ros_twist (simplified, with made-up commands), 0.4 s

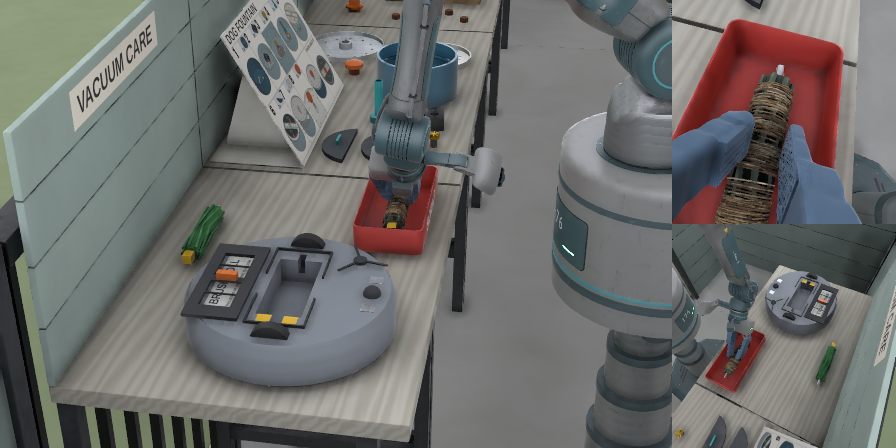R 397 -166 892, -19 -63 -75, -93 36 -7, 25. Camera 790 1549 1815, -13 -86 -49, -99 16 -2

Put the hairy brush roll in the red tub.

twist: {linear: {x: 0.000, y: -0.002, z: -0.014}, angular: {x: 0.00, y: 0.00, z: 0.00}}
gripper: {position: 0.036}
